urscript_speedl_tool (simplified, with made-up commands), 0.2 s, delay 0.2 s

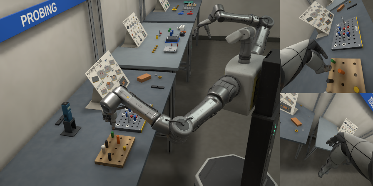R 446 702 2124, 0 100 0, -82 0 58, 104, tips 9 -10 133, 25 112 135, 7 113 135, -11 113 131. L -195 876 1242, 0 100 1, 32 1 -95, 15, tips 15 -29 134, 17 -73 136, 7 -47 80, -11 -44 71. Base. Camera 1000, -3 48 87, 100 5 0

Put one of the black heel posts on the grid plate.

right: speedl(in_tool([0.002, 0.001, 0.000, 0.00, 0.00, 0.00]), a=5)
right: rq_move(0)
right: set_thumb([0.000, 0.000, 0.000])
right: set_index([0.000, 0.000, 0.000])
right: set_middle([0.000, 0.000, 0.000])
right: set_ring([0.000, 0.000, 0.000])
left: speedl(in_tool([-0.076, 0.055, 0.084, 0.00, -0.03, -0.11]), a=5)
left: rq_move(219)
left: set_thumb([0.000, 0.000, 0.000])
left: set_index([0.000, 0.000, 0.000])
left: set_middle([0.000, 0.000, 0.000])
left: set_ring([0.000, 0.000, 0.000])
set_base([0.000, 0.000, 0.00])
